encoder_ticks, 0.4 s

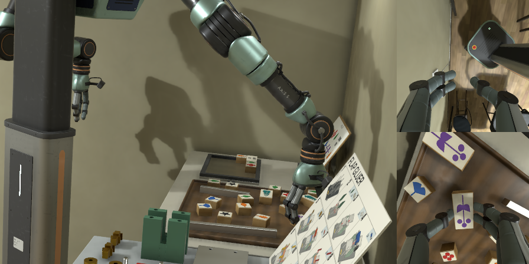R joints -28 59 51 86 -49 157, 167 -705 41, 0 0 -100, -92 38 0, 31, tips 0 -23 145, 12 25 146, -12 25 146. L joints -36 -3 129 -3 -93 33, 220 229 119, 0 0 -100, -82 -58 0, 25, tips 0 22 145, 12 -21 146, -12 -21 146. Torso joints 894. Base. Camera -1165 -1409 560, 76 61 -21, 64 -77 9
1733,2719,2626,3021,1487,3836,31,0,-23,145,12,25,146,-12,25,146,1633,2011,3518,2016,992,2424,25,0,22,145,12,-21,146,-12,-21,146,894,0,0,2048

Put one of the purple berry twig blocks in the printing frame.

1624,2791,2712,3104,1523,3883,16,0,-10,141,12,13,142,-12,13,143,1633,2011,3518,2016,991,2424,26,0,23,145,12,-21,146,-12,-21,146,894,0,0,2048
